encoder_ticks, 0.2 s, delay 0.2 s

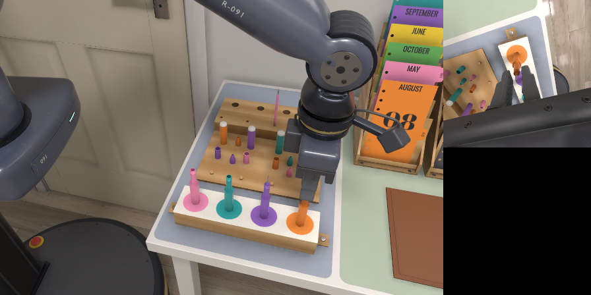R joints 8 57 61 0 62 2, 626 -78 126, 0 0 -100, -17 -99 0, 17. Torso joints 545. Base. Camera 535 -436 537, -8 72 -69, 100 10 -2
2137,2698,2747,2048,2748,2069,17,545,0,0,2048

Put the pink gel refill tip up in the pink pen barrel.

2137,2688,2746,2048,2759,2070,17,545,0,0,2048
